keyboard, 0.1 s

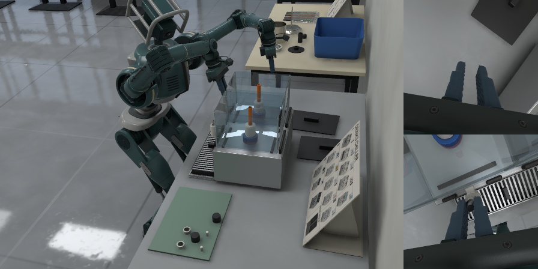R 37 891 1681, 28 95 -14, -45 0 -90, 11. L 273 915 1933, 13 99 -4, -2 -3 -100, 18. Base. Camera 1158, -4 55 84, 100 7 0

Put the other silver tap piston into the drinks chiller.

R> f3 w1 x11
